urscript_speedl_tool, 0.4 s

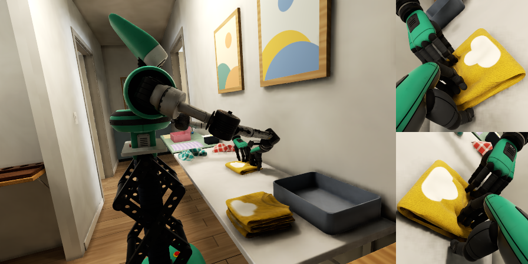R 282 383 1009, -2 100 8, -29 -9 95, 34, tips 15 23 124, 21 71 125, 4 71 125, -12 72 122, -28 74 109. L 233 383 1139, 4 100 -9, -36 10 93, 34, tips 15 -22 124, 21 -71 125, 4 -72 125, -13 -72 122, -27 -74 109. Base. Camera 408, -1 16 99, 100 9 0

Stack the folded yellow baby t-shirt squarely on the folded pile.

speedl(in_tool([-0.001, -0.001, 0.010, 0.00, 0.00, 0.00]), a=5) # right
rq_move(166) # right
set_thumb([0.000, 0.000, 0.000]) # right
set_index([0.000, 0.000, 0.000]) # right
set_middle([0.002, 0.000, 0.000]) # right
set_ring([0.000, 0.000, 0.000]) # right
set_little([0.000, 0.000, 0.000]) # right
speedl(in_tool([0.000, 0.001, 0.014, 0.00, 0.00, 0.00]), a=5) # left
rq_move(164) # left
set_thumb([0.000, 0.000, 0.000]) # left
set_index([-0.002, -0.002, 0.000]) # left
set_middle([0.000, 0.000, 0.000]) # left
set_ring([0.000, 0.000, 0.000]) # left
set_little([0.000, 0.000, 0.000]) # left
set_base([0.000, 0.000, 0.000])
